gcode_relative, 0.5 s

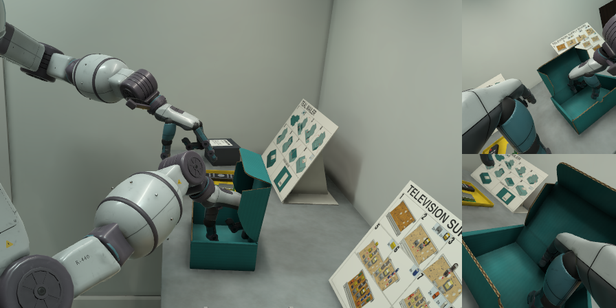R 683 -33 856, 15 3 -99, 97 16 16, 39, tips 22 17 153, 21 99 155, 9 54 93. L 611 200 986, 19 -17 -97, -91 34 -24, 85, tips 21 14 152, 22 -129 153, 9 -54 93. Base. Camera 354 -1081 1439, 27 91 -31, 96 -26 8

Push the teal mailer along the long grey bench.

T1 G91 G1 X0.0 Y0.0 Z0.0 A0.0 B0.0 C0.0 S39.3
T2 G91 G1 X0.0 Y0.0 Z0.0 A0.0 B0.0 C0.0 S84.9
M100 (base) 8.2 -1.0 0.0
